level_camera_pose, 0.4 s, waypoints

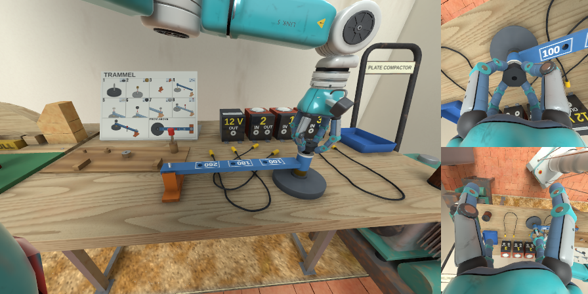R 420 -140 31, 0 100 0, -81 0 59, 126, tips 0 -73 123, 72 0 123, 0 72 123, -72 0 123. L 210 160 314, 0 100 0, -87 0 -50, 33, tips 0 23 123, 23 0 123, 0 -23 122, -23 0 123. Base. Head 36 28. Camera 275, 0 47 88, 100 0 0
R605465258500600500419500559126t500500500i500500500m500500500r500500500 L553540329500600500413500450033t500500500i500500500m500500500r500500500 B500500500 E500500

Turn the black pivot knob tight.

L553538329500600500413500450042t500505500i504500500m500495500r495500500
